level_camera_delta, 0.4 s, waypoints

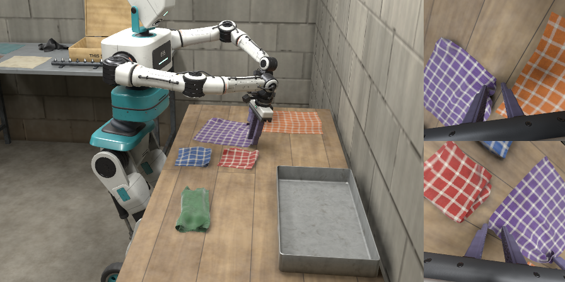R 168 845 1905, -19 97 12, -31 -18 94, 34. L 190 845 2123, -22 97 -9, 84 23 48, 34. Base. Camera 876, 0 41 91, 100 0 0

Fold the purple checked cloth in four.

R495475502502473490500 L496475505498519491500 B500500500
